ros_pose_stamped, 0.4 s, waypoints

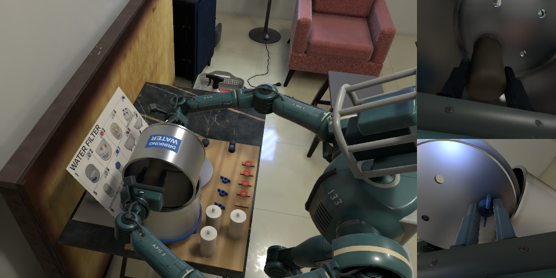R 606 -110 1012, -3 100 -1, 68 1 -73, 20. L 605 -3 1011, 0 -99 -13, -100 0 -1, 46. Base. Camera 333 682 1836, 12 -72 -69, -98 -20 3
right_pose: {position: {x: 0.6064, y: -0.1102, z: 1.0118}, orientation: {x: -0.657, y: -0.268, z: -0.247, w: 0.659}}
right_gripper: {position: 0.0203}
left_pose: {position: {x: 0.6052, y: -0.0027, z: 1.0113}, orientation: {x: 0.530, y: -0.535, z: 0.466, w: 0.465}}
left_gripper: {position: 0.0463}
base: {forward: 0.0000, left: 0.0000, turn_left: 0.000}

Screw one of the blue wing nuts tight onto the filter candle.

right_pose: {position: {x: 0.6069, y: -0.1116, z: 1.0116}, orientation: {x: -0.677, y: -0.205, z: -0.187, w: 0.682}}
right_gripper: {position: 0.0000}
left_pose: {position: {x: 0.6057, y: -0.0014, z: 1.0115}, orientation: {x: 0.526, y: -0.532, z: 0.472, w: 0.467}}
left_gripper: {position: 0.0364}
base: {forward: 0.0000, left: 0.0001, turn_left: 0.000}
